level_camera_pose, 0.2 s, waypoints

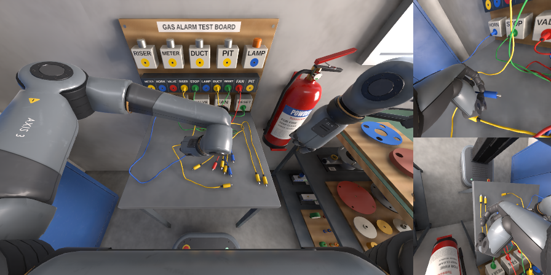R 307 325 280, 29 72 63, -63 64 -44, 6, tips 17 30 108, 25 63 109, 6 44 75, -13 40 67. L -46 471 330, 9 96 26, 95 0 -32, 0, tips 16 -37 107, 24 -52 109, 6 -45 64, -13 -42 57. Base. Head 0 50. Camera 1280, 0 76 65, 100 0 0
R577581320529572563437564456006t500500500i500500500m500500500r500500500 L489618332509596526595500468000t500500500i500500500m500500500r500500500 B500500500 E500500

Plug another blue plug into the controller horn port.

Ri500501499 L486613334512597523596495474000t503494498i500506496m500500499
